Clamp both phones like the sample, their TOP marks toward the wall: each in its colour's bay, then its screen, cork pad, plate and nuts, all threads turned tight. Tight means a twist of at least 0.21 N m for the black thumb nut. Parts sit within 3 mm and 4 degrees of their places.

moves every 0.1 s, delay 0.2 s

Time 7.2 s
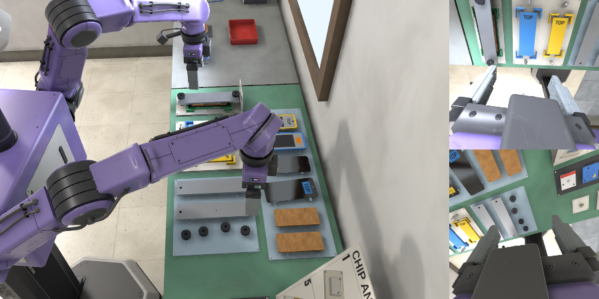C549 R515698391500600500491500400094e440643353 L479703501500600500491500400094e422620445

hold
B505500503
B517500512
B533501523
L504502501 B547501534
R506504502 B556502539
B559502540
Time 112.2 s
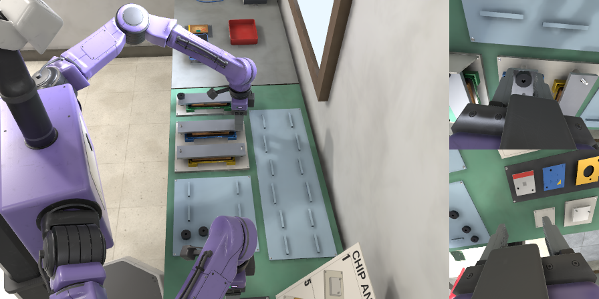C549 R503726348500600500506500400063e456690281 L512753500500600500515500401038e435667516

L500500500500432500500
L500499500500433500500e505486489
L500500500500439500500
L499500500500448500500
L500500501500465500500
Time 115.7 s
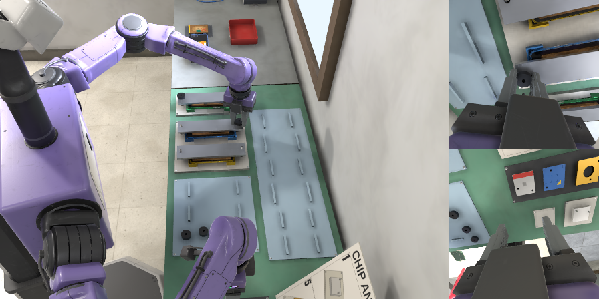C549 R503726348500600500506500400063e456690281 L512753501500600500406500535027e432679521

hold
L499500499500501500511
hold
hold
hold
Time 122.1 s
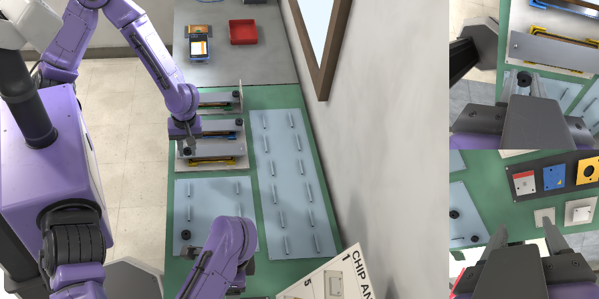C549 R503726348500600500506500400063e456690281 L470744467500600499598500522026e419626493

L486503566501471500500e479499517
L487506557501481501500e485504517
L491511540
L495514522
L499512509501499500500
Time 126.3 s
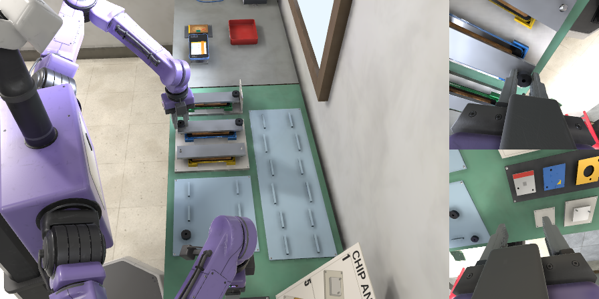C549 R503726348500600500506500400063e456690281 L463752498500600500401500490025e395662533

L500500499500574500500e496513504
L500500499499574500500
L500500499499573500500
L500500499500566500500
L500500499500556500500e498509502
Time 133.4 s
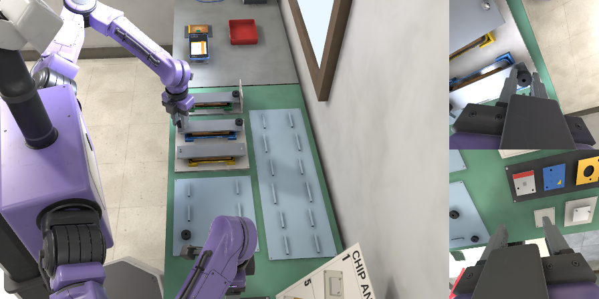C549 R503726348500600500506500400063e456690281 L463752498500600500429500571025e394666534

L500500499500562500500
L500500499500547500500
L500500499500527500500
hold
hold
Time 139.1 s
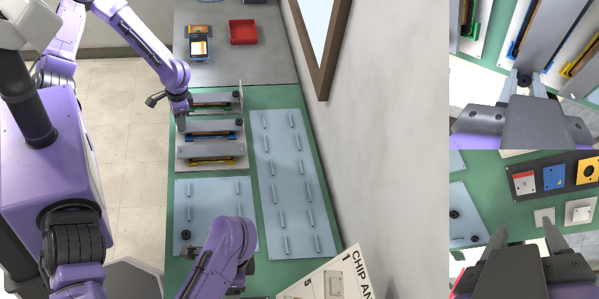C549 R503726348500600500506500400063e456690281 L463752498500600501508501400026e400650527

L501500499500573500500e492522511
L501500499500573500500
L501500499500573500500
L501500499499574500500e494517507
L501500499499574500500
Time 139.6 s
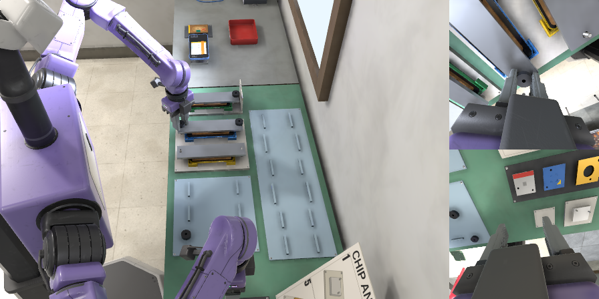C549 R503726348500600500506500400063e456690281 L463752498500600501415500448025e397659532

L501500499499574500500
L500500499500574500500e495514505
L500500499500574500500
L500500499500574500500
L500500499500572500500
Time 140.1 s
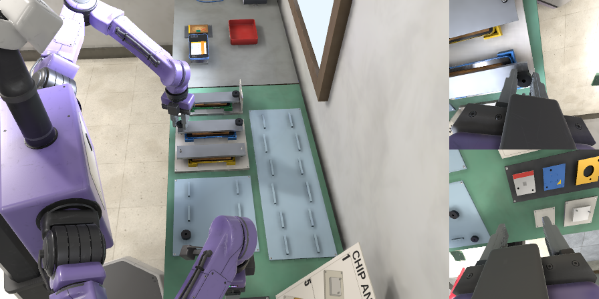C549 R503726348500600500506500400063e456689281 L463752498500600500416500554025e394666534

L500500499500566500500e498510502
L500500499500556500500
L500500499500537500500
hold
hold
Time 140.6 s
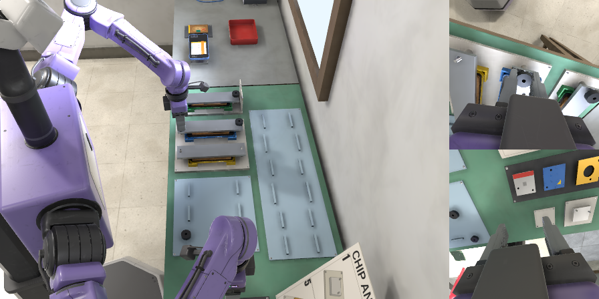C549 R503726348500600500506500400063e456690281 L463752498500600500498500600025e393669535

hold
hold
L500499500500500500512
hold
hold
L500500500
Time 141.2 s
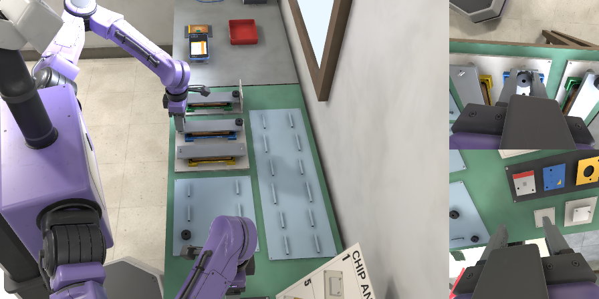C549 R503726348500600500506500400063e456690281 L463752498500600500507500600036e393669535

L500500500500491500500
L500500500500474500500
L500500500500455500500
L500500500500440500500e501494499
L500500500500432500500
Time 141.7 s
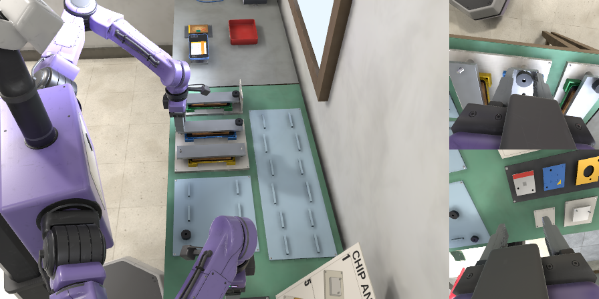C549 R503726348500600500506500400063e456689281 L463752498500600500490500599037e394668535

L500500500500428500500
L500500500500427500500e503489497
L500500500500427500500
L500500500500426500500
L500500500500427500500e505486495
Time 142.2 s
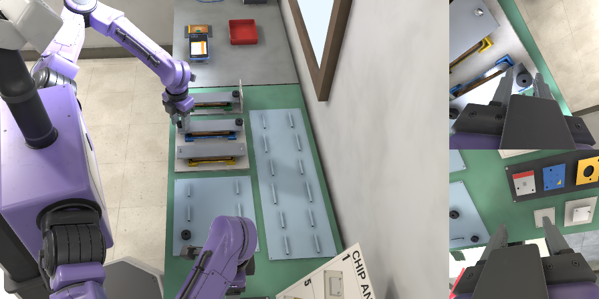C549 R503726348500600500506500400063e456690281 L463752498500600500410500543037e395664533

L500500500500427500500
L500500500500427500500e506486494
L499500500500426500500
L500499500500426500500e506482492
L500499500500427500500
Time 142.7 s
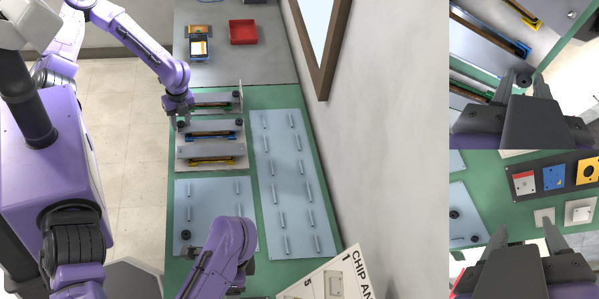C549 R503726348500600500506500400063e456689281 L463752498500600500421500439037e397657531

L500500500500427500500e509479488
L500500500500427500500
L500500500500427500500e510477485
L499499500499427500500
L499500500499427500500e512476481
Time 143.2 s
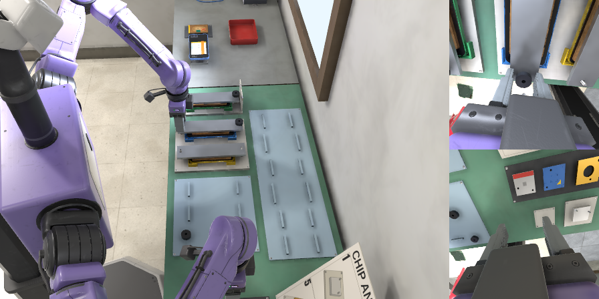C549 R503726348500600500506500400063e456690281 L463752498500600500519500402037e402647525

L500500500500427500500e514474477
L500500500500427500500
L501499500500427500500e517475471
L500499500500427500500
L500500500500431500500e517479469
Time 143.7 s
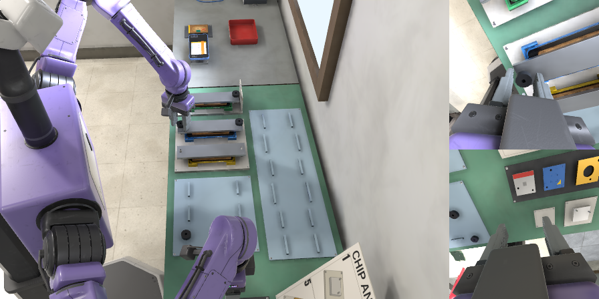C549 R503726348500600500506500400063e456689281 L463752498500600500596500473037e408636515

L500500500500438500500
L500500500500453500500e511489479
L500500500500471500500
L500500500500487500480
hold
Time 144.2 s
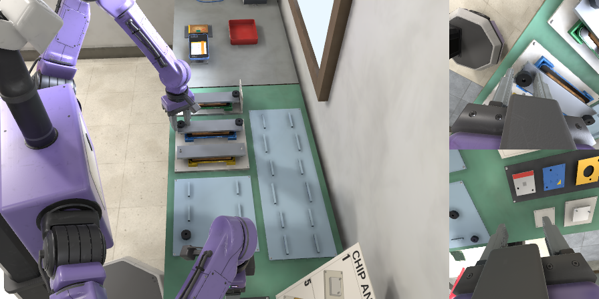C549 R503726348500600500506500400063e456689281 L463752498500600500580500560037e414629504

hold
hold
L500500501500510500500
L500500501500526500490
L500500501500545500500e488512523
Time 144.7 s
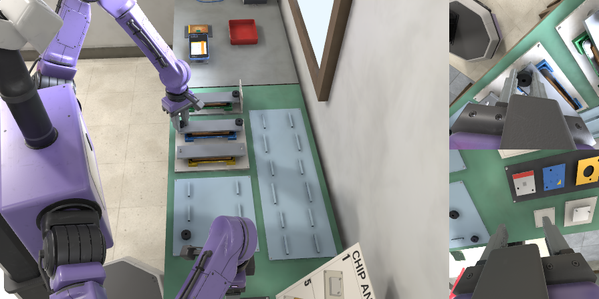C549 R503726348500600500506500400063e456689281 L463752498500600500576500565025e415629503

L500500501500560500500
L500500501500569500500e481523535
L500500501500573500500
L500500501500574500500e480528533
L501500501500573500500
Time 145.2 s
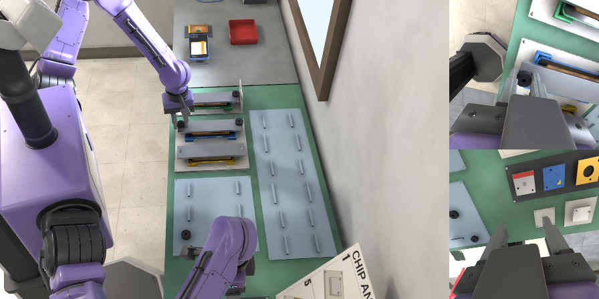C549 R503726347500600500506500400063e456689281 L463752498500600500600500495025e408636515

L501500501500573500500e483530527
L501500500499574500500
L501500500499574500500e486529521
L501500500499574500500
L502500500500573500500e489525516
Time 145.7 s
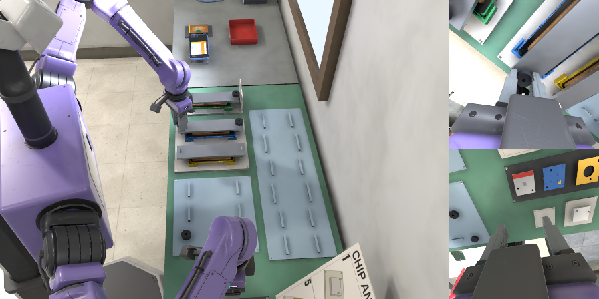C549 R503726348500600500506500400063e456690281 L463752498500600500540500409025e401648525

L502500500500574500500
L502500499500574500500
L501500499499574500500e492521510
L501500499499574500500
L501500499499574500500
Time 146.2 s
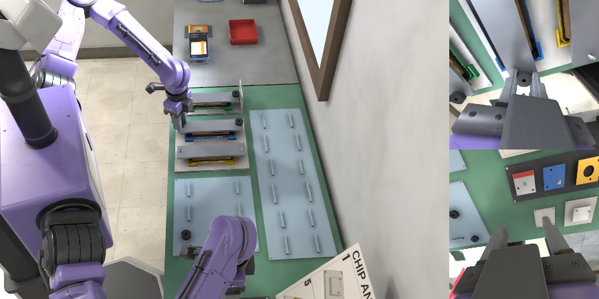C549 R503726348500600500506500400063e456689281 L463752498500600501436500423025e397657531

L501500499499574500500e495516506
L501500499500574500500
L501500498500574500500e496515505
L500500498500574500500
L500500499500573500500
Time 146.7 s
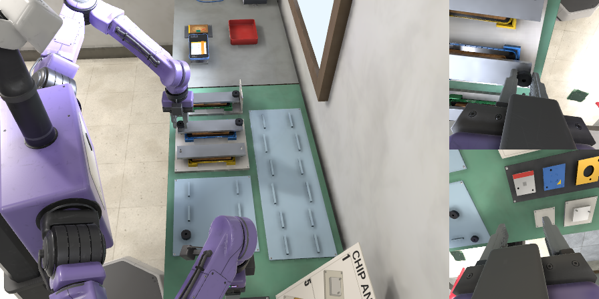C549 R503726348500600500506500400063e456689281 L463752498500600500403500523025e395664534

L500500499500573500500e496511503
L500500499500570500500
L500500499500563500500
L500500499500547500500
L499500499500527500500
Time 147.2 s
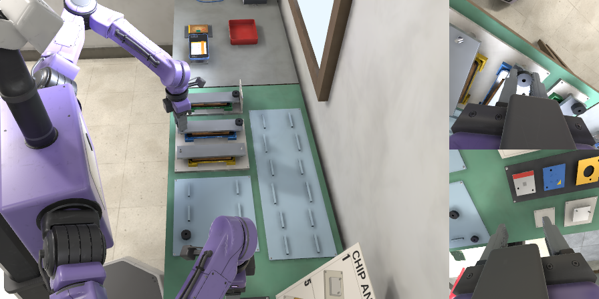C549 R503726348500600500506500400063e456689281 L463752498500600500475500597025e394669535

hold
hold
hold
L499500500500500500512
hold
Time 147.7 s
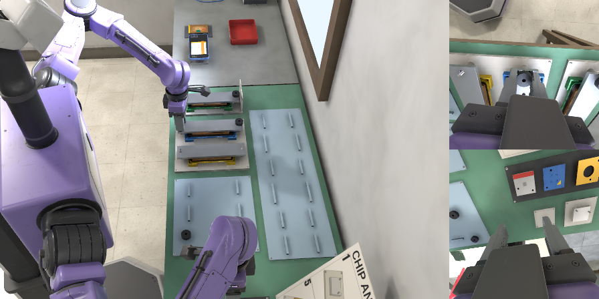C549 R503726348500600500506500400063e456689281 L463752498500600500507500600025e393669535

hold
hold
L501500500500497500500
L501500500500484500500
L500500500500467500500e502498499
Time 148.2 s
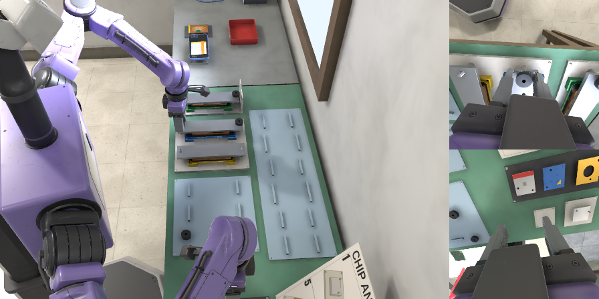C549 R503726348500600500506500400063e456689281 L463753498500600500507500600037e393669535

L500500500500450500500
L500500500500439500500
L500499500500434500500e502492498
L500500500500432500500
L499500500500432500500
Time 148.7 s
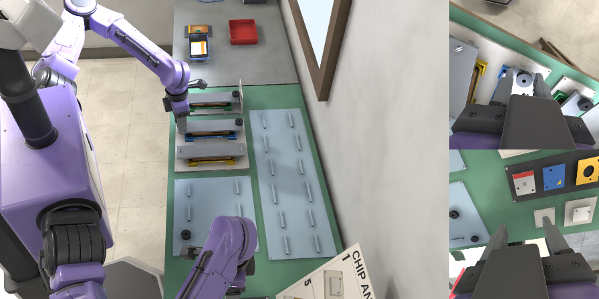C549 R503726348500600500506500400063e456689281 L463753498500600500449500586037e394667534

L500500500500432500500e503489497
L500500500500432500500
L500500500500432500500
L500499500500432500500e505487495
L500499500499431500500
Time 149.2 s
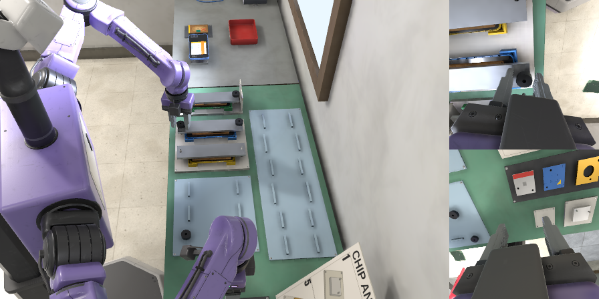C549 R503726348500600500506500400063e456690281 L463753498500600500400500501037e396662533

L500500500499432500500
L500500500500432500500e507484493
L500500500500432501500
L500500500500432500500
L500500500500431500500e508480489
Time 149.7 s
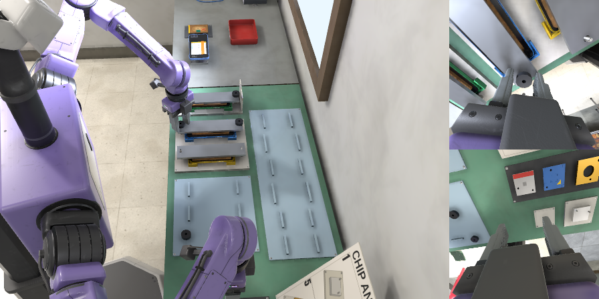C549 R503726348500600500506500400063e456689281 L463752498500600500447500415037e398655530

L500500500500432500500
L499499500500432500500e509480486
L499500500500432500500
L500499500500432500500e511477482
L500500500500433500500
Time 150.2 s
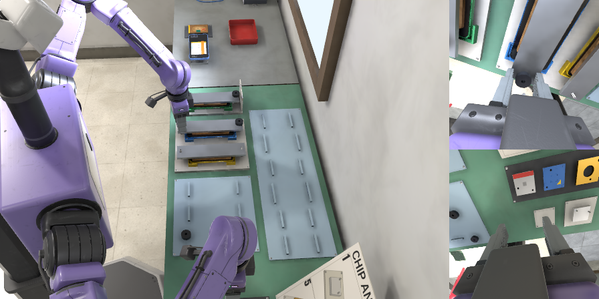C549 R503726348500600500506500400063e456690281 L463752498500600500546500411037e403646524

L500500500500439500500e512479480
L500500500500447500500
L500500500500465500500
L500499500500481500480
L500500500
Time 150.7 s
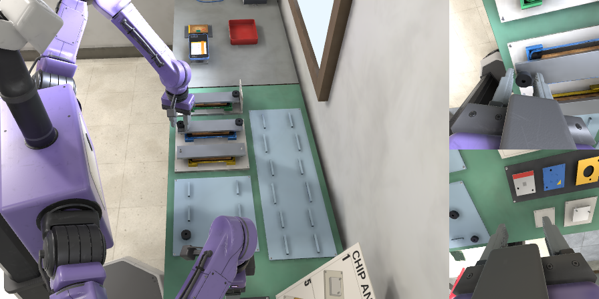C549 R503726348500600500506500400063e456690281 L463753498500600500598500483037e408637515

L500500500500498499500
hold
L500500500500502499500
L500500500500516500500e494508510
L500500500499532500500
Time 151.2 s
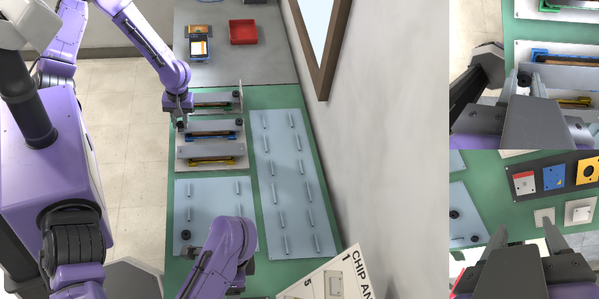C549 R503726348500600500506500400063e456690281 L463753498500600500600500493026e409636514

L500500500499549500500
L500500500499558500500e487522522
L501500500500564500500e486525523
L501500500500565500500
L501500500500566500500e489525518
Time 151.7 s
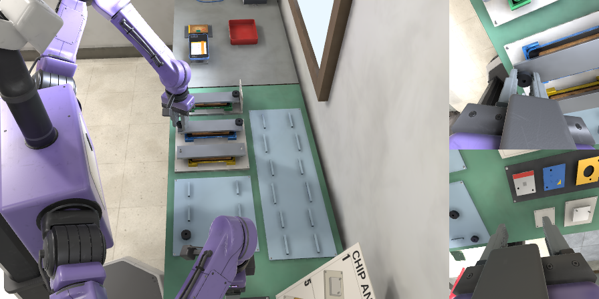C549 R503726348500600500506500400063e456689281 L463753498500600500579500439025e404644522

L501500500500566500500
L501500500500566500500e489523515
L501500500499566500500
L501500500499565500500
L501500500499565500500e493519509
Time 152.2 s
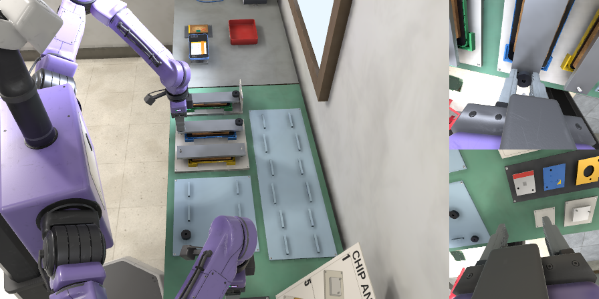C549 R503726348500600500506500400063e456689281 L463753498500600501492501400025e399654529

L501500499500566500500
L501500499500566500500
L501500499500566500500e494516507
L501500499500563500500
L501500499500551500500
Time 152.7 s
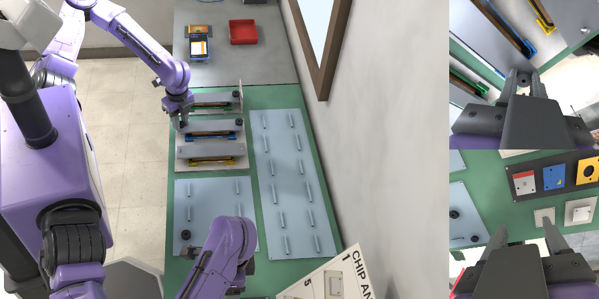C549 R503726348500600500506500400063e456689281 L463753498500600500412500452025e397660532

L501500499499537500500
L500500499499526500500
L500500499499522500500
L500500499500521500500
L500500499500520500500
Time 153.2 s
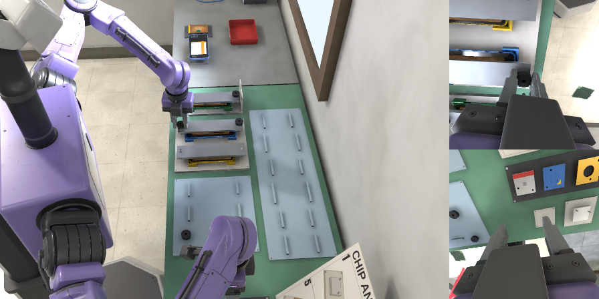C549 R503726348500600500506500400063e456689281 L463753498500600500401500514025e395664533

L500500499500515500500
hold
hold
hold
L501500500500501500512
